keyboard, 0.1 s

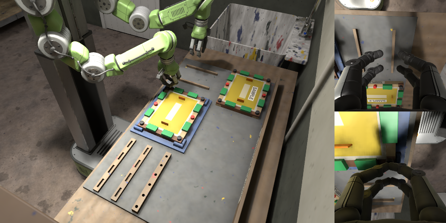R 18 743 902, 10 98 18, -89 1 46, 0, tips 18 -7 142, 18 2 142, -18 5 143, -18 -5 143. L 160 683 1077, 0 100 0, 45 0 89, 30, tips 18 23 146, 18 -23 146, -18 -23 147, -18 23 147. Base. Camera 813, 0 72 69, 100 0 0

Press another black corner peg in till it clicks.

R> d1 r3 thumb 0 15 -10 index 0 -18 -17 middle 0 -19 -18 ring 0 19 -18
